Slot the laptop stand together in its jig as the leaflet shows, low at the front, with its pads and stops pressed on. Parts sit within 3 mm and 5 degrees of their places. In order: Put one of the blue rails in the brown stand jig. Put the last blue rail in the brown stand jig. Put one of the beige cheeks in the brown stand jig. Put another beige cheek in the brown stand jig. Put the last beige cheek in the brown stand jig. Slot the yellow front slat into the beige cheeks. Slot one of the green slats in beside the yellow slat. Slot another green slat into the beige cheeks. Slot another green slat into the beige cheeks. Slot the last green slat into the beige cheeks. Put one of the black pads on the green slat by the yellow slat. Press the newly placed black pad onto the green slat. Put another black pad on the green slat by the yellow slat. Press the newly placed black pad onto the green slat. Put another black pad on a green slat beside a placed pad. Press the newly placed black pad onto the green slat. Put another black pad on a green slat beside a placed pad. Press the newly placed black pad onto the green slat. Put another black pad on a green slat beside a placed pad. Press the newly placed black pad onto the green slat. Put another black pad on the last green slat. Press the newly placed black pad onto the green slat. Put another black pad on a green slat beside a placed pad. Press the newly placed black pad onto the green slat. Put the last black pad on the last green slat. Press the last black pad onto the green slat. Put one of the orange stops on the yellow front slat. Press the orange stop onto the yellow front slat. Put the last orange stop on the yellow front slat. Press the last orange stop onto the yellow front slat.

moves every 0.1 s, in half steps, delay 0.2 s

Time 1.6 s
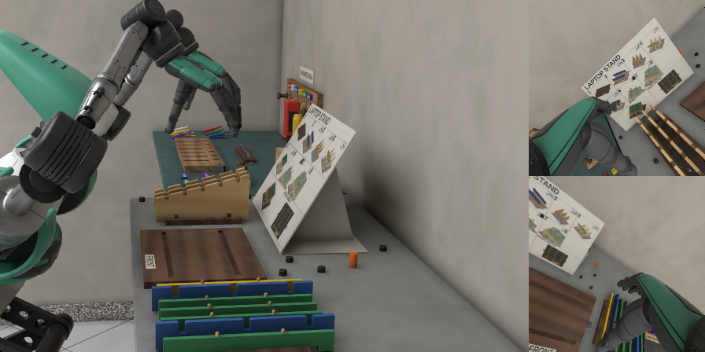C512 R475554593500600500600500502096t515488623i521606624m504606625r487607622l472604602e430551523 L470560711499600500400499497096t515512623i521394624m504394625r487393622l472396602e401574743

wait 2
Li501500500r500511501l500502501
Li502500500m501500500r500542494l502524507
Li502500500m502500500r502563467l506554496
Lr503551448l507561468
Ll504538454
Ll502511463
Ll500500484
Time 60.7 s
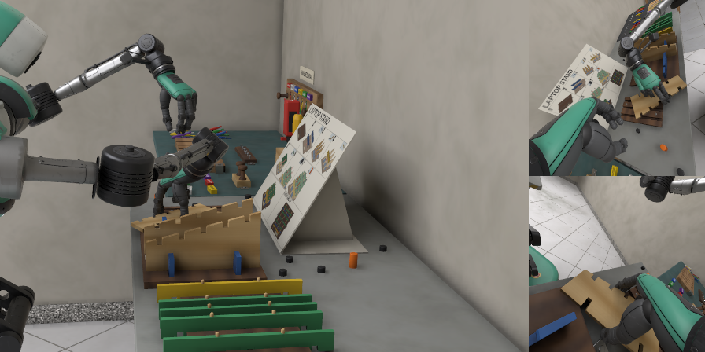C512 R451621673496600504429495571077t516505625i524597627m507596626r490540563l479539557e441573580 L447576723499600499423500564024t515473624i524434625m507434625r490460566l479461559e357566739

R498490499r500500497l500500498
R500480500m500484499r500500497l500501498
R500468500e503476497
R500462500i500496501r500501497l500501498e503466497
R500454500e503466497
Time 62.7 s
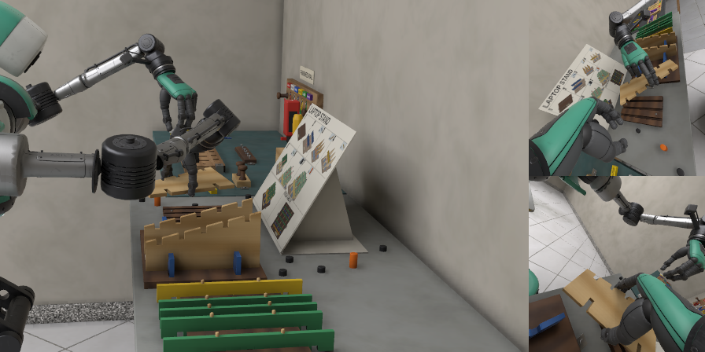C512 R456598669490597523433476571076t515504625i523595627m506595626r490543556l478542551e444567570 L447576723499600499423500564024t515473624i524434625m507434625r490460566l479461559e357566739

R542418462540508515500e501516452
R541420464540508515500e499520460
R539424465538508514500e499518470
R534432468534506513500e498516477
R529440472529506512500e497514485
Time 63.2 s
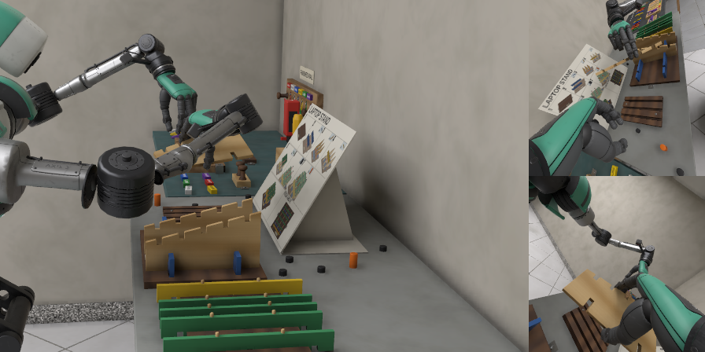C512 R468575660481579558444443560076t515504625i523595627m506595626r490543556l478542551e445572556 L447576723499600499423500564024t515473624i524434625m507434625r490460566l479461559e357566739

R522454480524504509500e497518495
R518462484519504505500e496520502
R512476489515502504500
R509480492510502503500
R505488497506500502500
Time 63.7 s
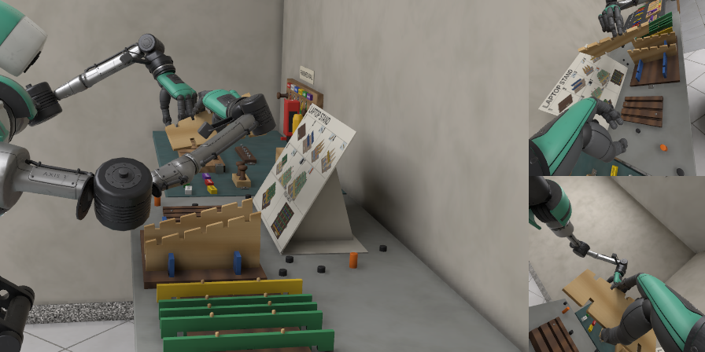C512 R473564656478565572451429550076t515504625i523595627m506595626r490543556l478542551e445575554 L447576723499600499423500564024t515473624i524434625m507434625r490460566l479461559e357566739

R501494498
hold
hold
hold
L502494494497502497500
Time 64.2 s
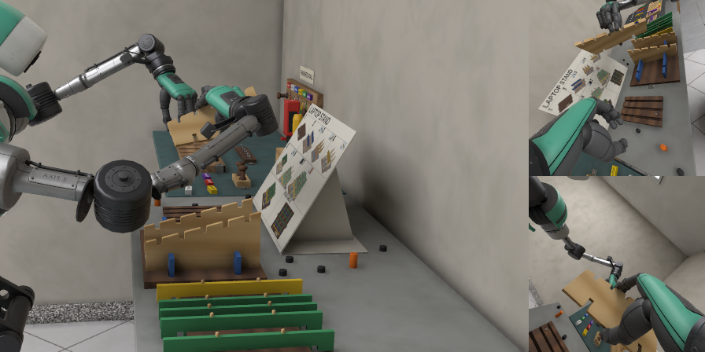C512 R474562655477562575452426547076t515504625i523595627m506595626r490543556l478542551e444576555 L447576723499600499423500564024t515473624i524434625m507434625r490460566l479461559e357566739

L506490487495504496500
L509486479494506492500
L512482473492506491500
L517476464489508488500
L521470455486512486500
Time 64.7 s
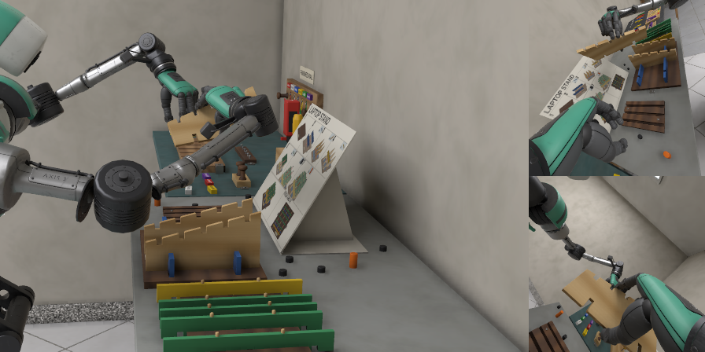C512 R474562655477562575452426547076t515504625i523595627m506595626r490543556l478542551e444576555 L449573719503600495426506567024t515473624i524434625m507434625r490460566l479461559e359567738

L526464446483516483500
L530460439481516479500
L535454430480518478500
L537450424476518475500
L538450423476520475500
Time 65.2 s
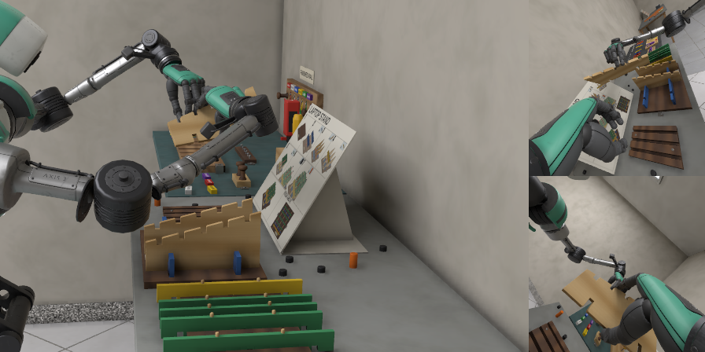C512 R474562655477562575452426547076t515504625i523595627m506595626r490543556l478542551e444576555 L457564704517596479438527573024t515473624i524434625m507434625r490460566l479461559e367570737

L537450424476520475500e550516484
L536452429476520475500
L534458434477518478500
L530464442481514482500
L525468451484512484500
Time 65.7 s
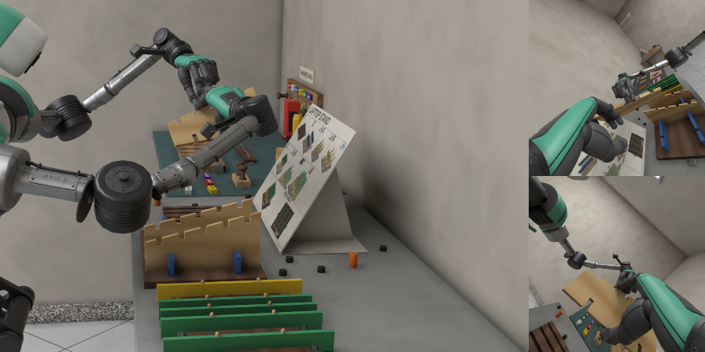C512 R474562655477562575452426547076t515504625i523595627m506595626r490543556l478542551e445577555 L467551684531584456459553574024t515473624i524434625m507434625r490460566l479461559e380575732

L519474461489510485500
L516480469489508488500
L512484476492506491500
L508488481494504495500
hold
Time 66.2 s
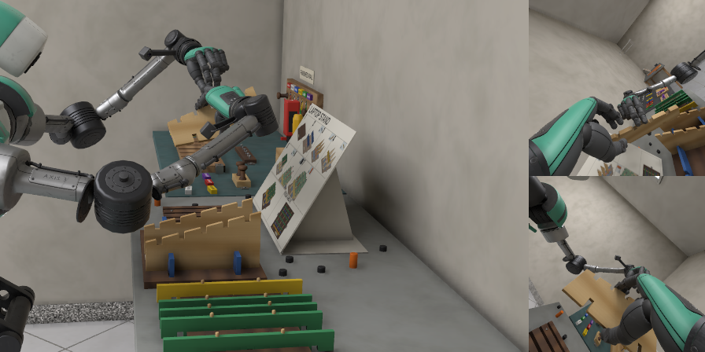C512 R474562655477562575452426547076t515504625i523595627m506595626r490543556l478542551e445577555 L472545675536576446472564571024t515473624i524434625m507434625r490460566l479461559e388577728

L500498497498500499500
hold
hold
L507514488501500498500
L515530479503500497500
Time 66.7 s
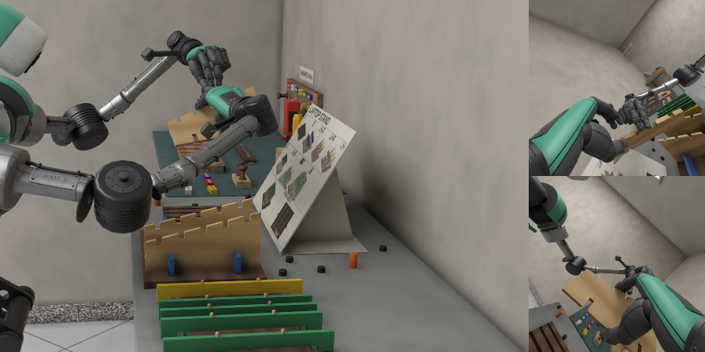C512 R474562655477562575452426547076t515504625i523595627m506595626r490543556l478542551e445577555 L473544673537574444474566570024t515473624i524434625m507434625r490460566l479461559e389578727

L519536474
L515530479
L510520482e500504497
L506512489
L501504496
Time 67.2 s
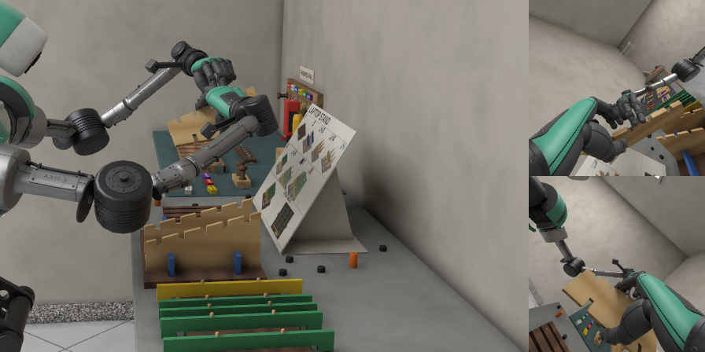C512 R475562655477562575452426547076t515504625i523595627m506595626r490543556l478542551e444576555 L477551668537574444475566571024t515473624i524434625m507434625r490460566l479461559e391581726

hold
hold
L500498500t500498500i500503500m500502500
Lt500496500i500505500m500505500
Li500505500
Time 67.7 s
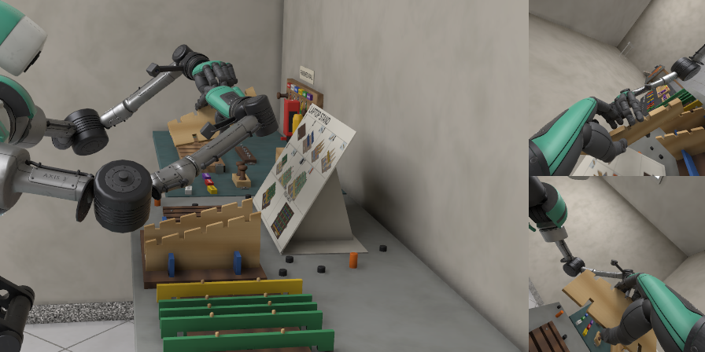C512 R475562655477562575452426547076t515504625i523595627m506595626r490543556l478542551e444576555 L478552667537574444475566571024t515473624i524434625m507434625r490460566l479461559e390581726

Lt500496500i500505500m500505500
Ri499495501m501484499r500501500 Lt500497500i500505500m500505500
Lt500497500i500506500m500505500
Lt499497500i499506500m500505500
Lt499496500m500505500
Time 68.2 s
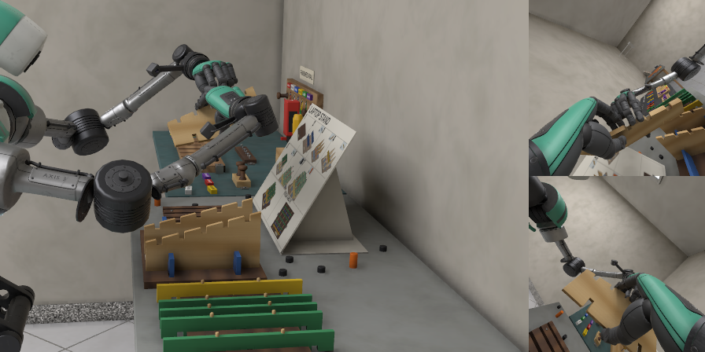C512 R474562655477562575452426547076t515504625i523596627m507595626r490543556l478542551e444576555 L478552667537574444475566571010t516467624i524442626m507442625r490460566l479461559e390581726

Li499500499m500505500
Lt500499500i500503499m500501500
Lt501494498i499505498m499502498r500500499l500500499
Lt501489496i499508498m499504497r500500497l500500497
Lt501487496m499506497l501500497
Li498508497r500500497
Lr500500497l501499498
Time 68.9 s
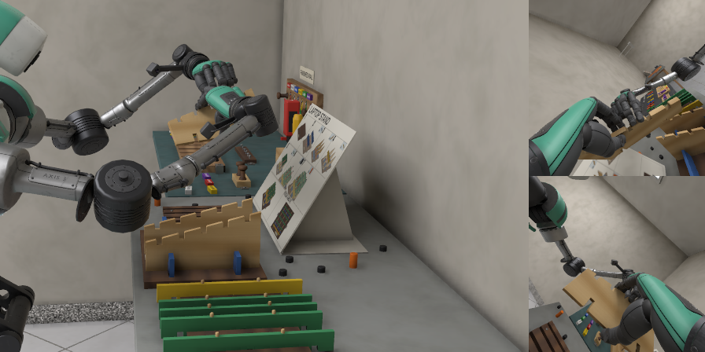C512 R474562655477562575452426547076t515504625i523595627m507595626r490543556l478542551e444576555 L477552667537574444475566571005t515465624i524445626m506445625r490460564l478461557e390581726

Ll501499498
Lr500500497l500500498
Lr500500497l500500498
hold
Rt499516499i499496500m500488499 Lr500499498l500499498
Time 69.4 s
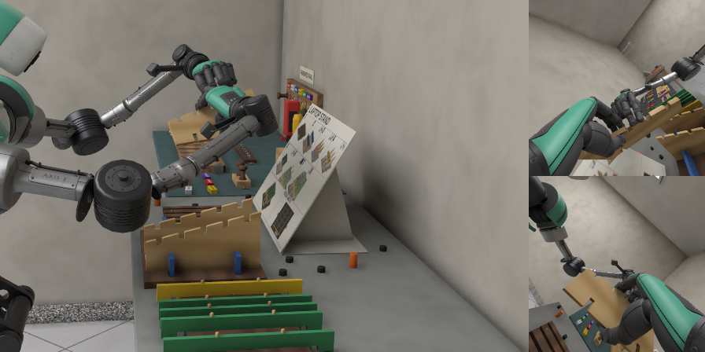C512 R474562655477562575452426547076t515504625i523595627m507595626r490543556l478542551e444576555 L477552667537574444475566571004t515465624i523446626m506446625r490460560l479460554e390581726

Rt500505500i500499500m500496500
Rt500499500i500501500m500501500
Rt500499500i500502500 Lr500499499l500499499
Rt500499500m500502500
Rt500499500m500503500
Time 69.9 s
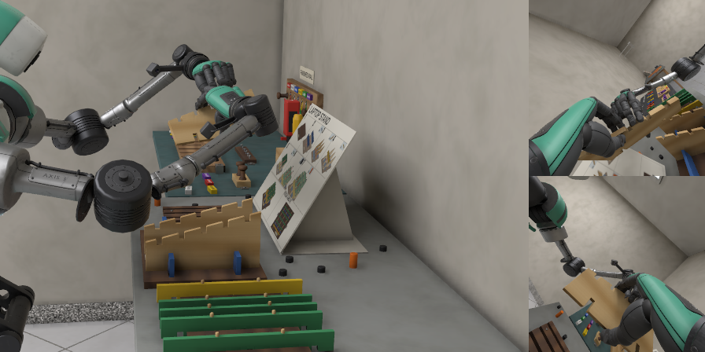C512 R474562655477562575452426547078t515503624i523596627m507596626r490543556l478542551e444576555 L477552667537574444475566571004t515465624i523445626m506446625r490459558l479459552e390581726

Rt500494500i500502499m500505500r500499501l500499501 Lt501487496i499507498r499499499
Rt500491500i501505499r500499502l501497503
Ri501507498r500498506l501497504
Ri501508498r500499504l501499505
Rm499500500r500499507l500500503
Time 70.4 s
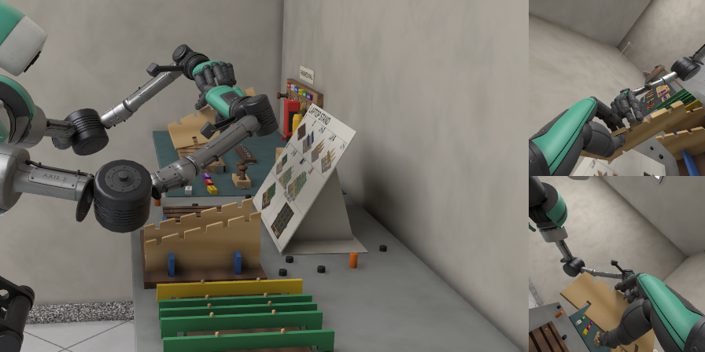C512 R474562655477562575452426547088t515496624i523596627m507601626r490542557l478541552e444576555 L478552667537574444475566571004t514465624i524446626m506445625r490458556l478459551e390581726

R501494493i500501500r500499505l500500502
R503486484i500498500l500500502
R506476474i500497501
R508470465i500499500r500500501l501500502
R510466459
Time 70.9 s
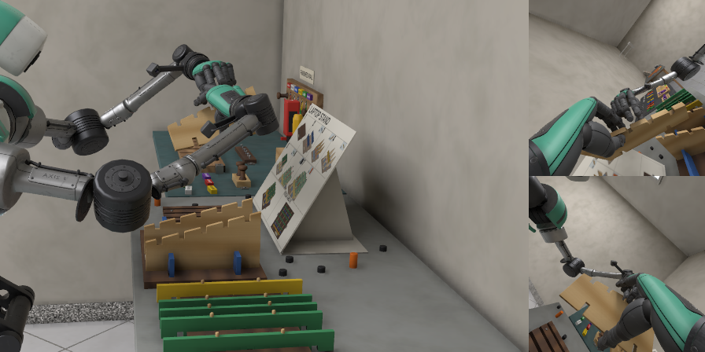C512 R475560653477562575452426547094t515492624i524601626m506601626r490540565l478539557e444575554 L478552667537574444475566571004t514465624i524446626m506445625r490458556l478459551e390581726

R510466459
R507476472l500500501
hold
hold
hold
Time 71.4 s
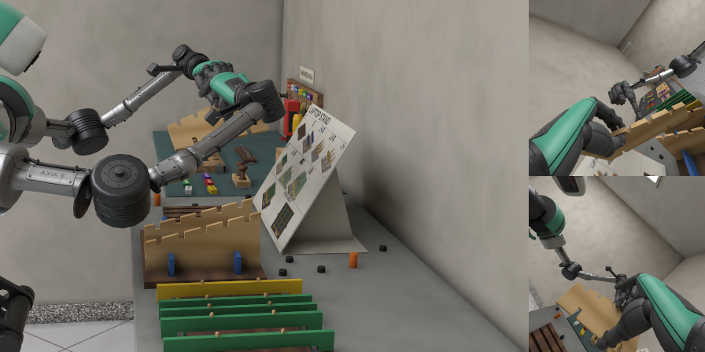C512 R478554645478562575452426547092t515492624i523597627m506601626r490540566l479539559e445573550 L477552667537574444475566571004t514465624i524446626m506445625r490458556l478459551e390581726

hold
R499502492497502500500t500503500m500498499 Lt502486495i498508497m500507496r500499499
R501506483496502499500t500508500i500499498m500493499 Lt503484495m500508496
R502508476493504499500t500512500i500495499m500489500
R503508471493504499500t500511500m500487501
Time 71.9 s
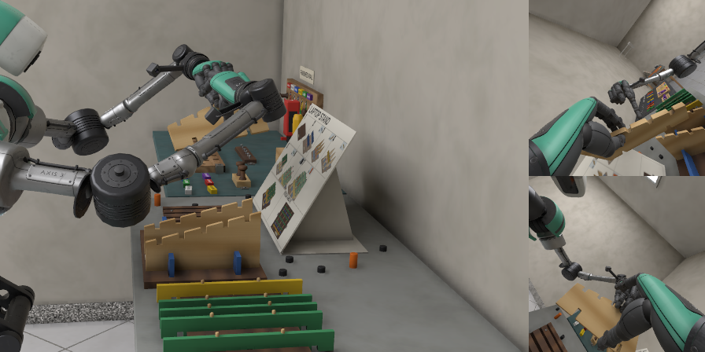C512 R478554644478563574453427549090t515494625i523597627m506600625r490540566l479539560e445573549 L478552667537574444475566571004t514465624i524446626m507445625r490458556l478459551e390581726

R504510464490504499500t500511500i500492499m500488500e497494466
R505512457487504500500t500511500i500491500m500488500e495492462
R507516448484506500500t500510500i500490500m500488500e492494457
R506518440483508499500t500510500i500489500m500488500e487494453
R506522430480510499500t500509500i500489500m500488500e485494446
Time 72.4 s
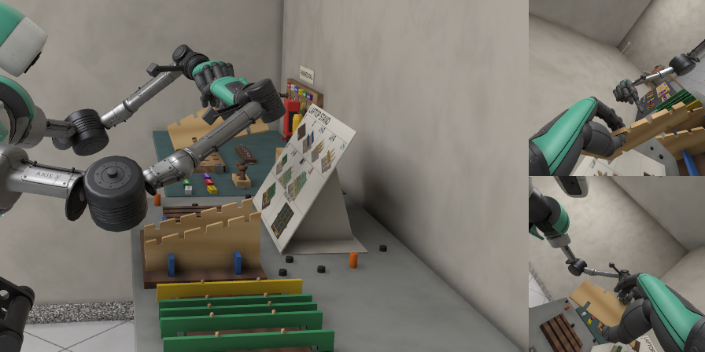C512 R479557635481570569454432556057t515512625i523586626m506581625r490540566l479539560e443572540 L478552667537574444475566571004t515465624i524446626m507445625r490457556l478459551e391581726

R508526421477510499500t500509500i500488500m500488500e482492443
R510532412474512500500t500510500i500487500m500495500e481490442
R511530405473512498500t500509500i500493500m500496500e476488444
R511532400472512500500t500504500i500494500e474486444
R512534398469512500500t500501499i500497499m500498499 L497502497502502501500
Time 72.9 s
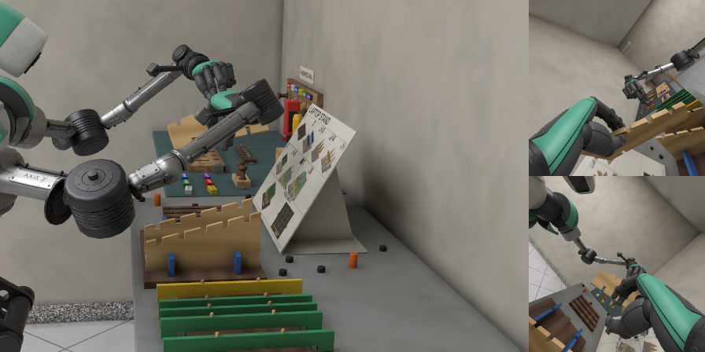C512 R482564615488582556460445573026t515526625i523567626m506565626r490540566l479539560e438570526 L478552667537574444475566571004t515465624i524446626m507445625r490457556l478459551e390581726

R513536397469514500500t500506498i500494499m500496499r500500499l500500499 L496524483512506507500
R513534397470514498500t500502500i500499500m500499500r499500500l501500500 L493548465526510516500
R512536398470512498500r499500500 L487576447538514524500
R511532402470512498500r500500501l500500501e476484467 L483594436547516528500
R512530411473512498500t500499500e477484471 L482608431551516529500
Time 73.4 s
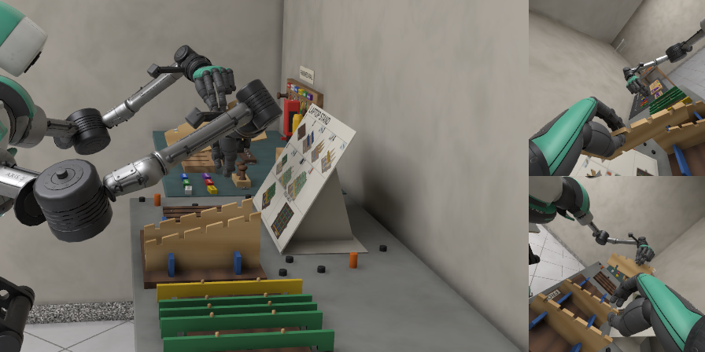C512 R486574587494594534469466589016t515532624i523562625m506562625r490540566l479539559e431568514 L476559663529583452474555579004t515465624i524446626m507445625r490457556l478459551e394580724

R511528418476510498500m500501500e479488475 L483606433549516528500
R509528427477510499500 L485594449540514520500
R507522435480508499500r500500499 L491574464528510513500
R505518447483508499500 L494540482515506507500
R506514455486506498500 L497514495
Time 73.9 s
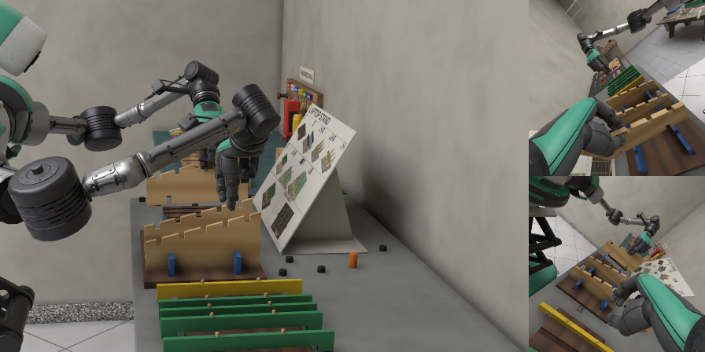C512 R489582565497599512478487597018t515530624i523563626m506563625r490540567l478539560e426565507 L472586649503599487477514596004t515465624i524446626m507445625r490457556l478459551e403578716

R505512463487504500500
R504510470492504501500
R502508476493504499500
R501508480493502499500
R500504487
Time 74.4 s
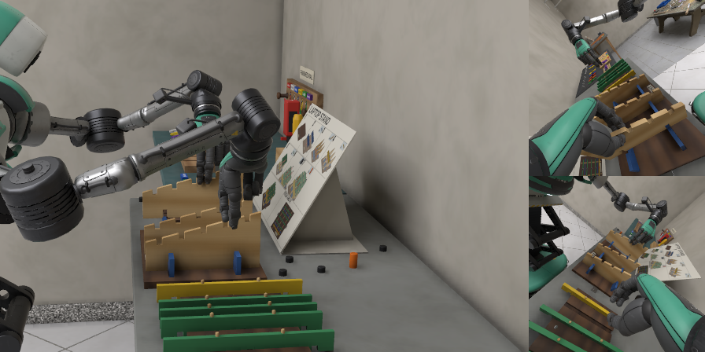C512 R490586554498600502482498598018t515530624i523563626m506564625r490540566l478539560e425565505 L471589648501600491479509597004t515465624i524446626m507445625r490457556l478459551e404578715

hold
hold
hold
hold
L500504500502502501500
L501512498503504505500
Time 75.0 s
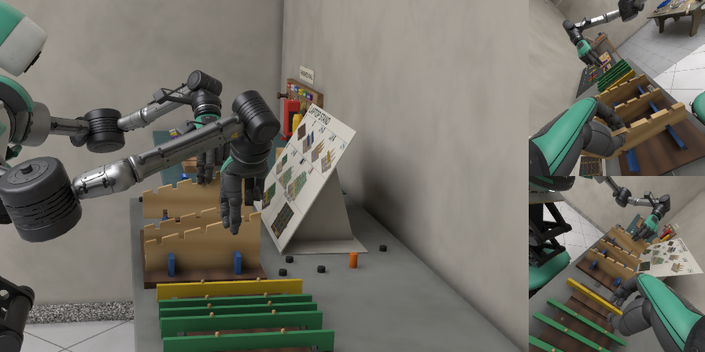C512 R491587552498600499483500598018t515530624i523563626m506564625r490540566l478539560e425565505 L471589648501600491479509597004t515465624i524446626m507445625r490457556l478459551e404578715

L501520498
L501524498
L500526500
R499498502 L499526502t503484494m498508495
L497524500e492504506
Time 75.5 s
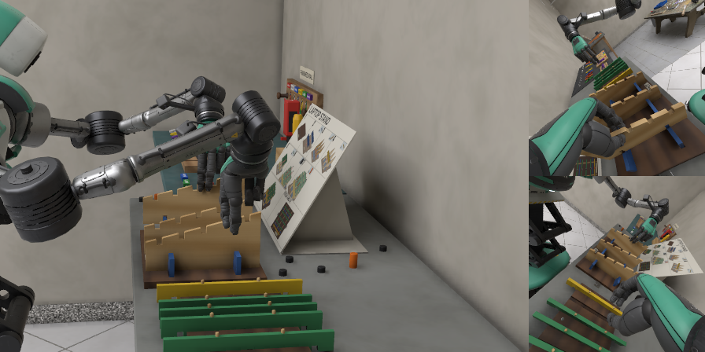C512 R491587552498600499483500598018t515530624i523563626m506564625r490540566l478539560e425565505 L471594648498600492480507598004t515465624i524446626m507445625r490457556l478459551e405579714

L498524499
L500522500
L500522500
L500512500
hold
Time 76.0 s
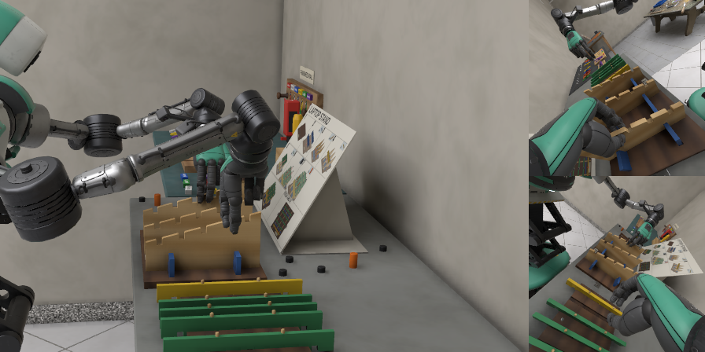C512 R491586552499600499483500598018t515530624i523563626m506564625r490540566l478539560e425565505 L471601648498600492480507598004t515465624i524446626m505446625r490457556l478459551e403582715

hold
hold
hold
L499502502
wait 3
Lt501492498i499504499m500504499
Lt500501500i500501500m500501500
Li500499500m500499500
Lt500501500i500498500m500498500
Lt500501500i500497500
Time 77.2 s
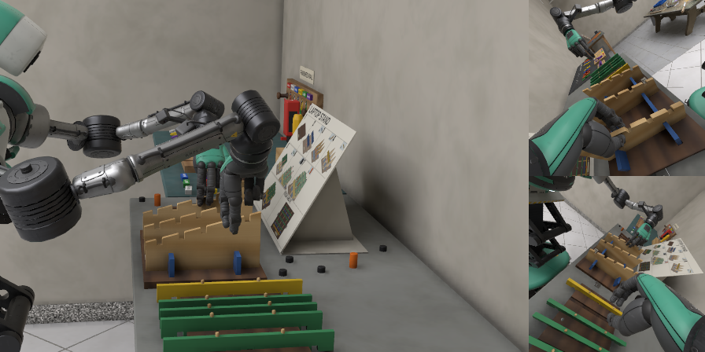C512 R490586552499600499483500598018t515530624i523563626m506564625r490540566l478539560e425565505 L471601648498600492480507598007t515467624i524445626m505445625r490457556l478459551e403582715

L500500500t500502500i500497500m500497500
Lt500503500
Lt500501500i500497500m500497500r500501502l500501502
Lt500499500i500496499r500501504
Li500497499m501498500l501502505
